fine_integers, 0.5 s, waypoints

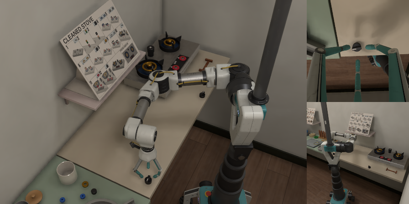R 461 157 68, 0 0 -100, -85 -53 0, 54, tips 0 -33 199, 29 17 199, -29 17 199. Base. Camera 409 1045 1434, 2 -71 -70, -100 -3 0
46103,15656,6842,27413,-15283,13,5397,0,-3339,19943,2893,1663,19942,-2903,1652,19945,0,0,0

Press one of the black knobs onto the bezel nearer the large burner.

46176,16034,5731,27505,-15207,39,5391,0,-3348,19942,2831,1687,19941,-2945,1734,19973,-5,52,4
